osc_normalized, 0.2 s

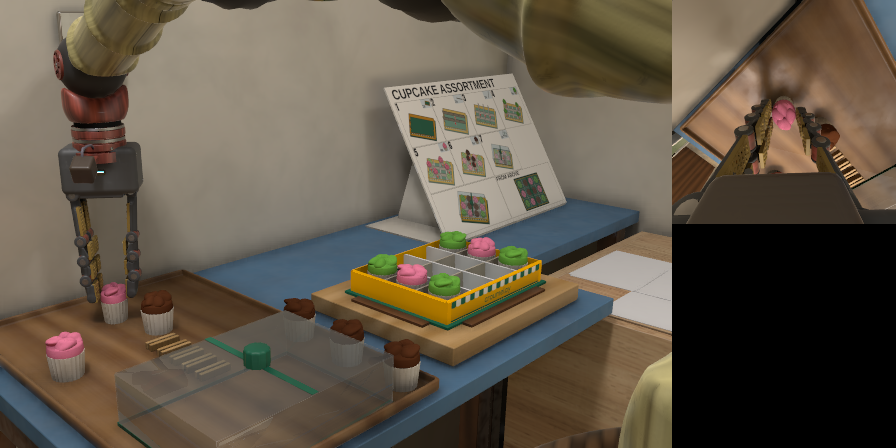R 721 -484 58, 0 0 -100, -89 -46 0, 32. Camera 125 243 393, 35 -89 -28, -93 -36 0

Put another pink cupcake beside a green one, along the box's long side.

[-0.011, -0.013, 0.160, 0.000, 0.000, 0.000, 0.55]
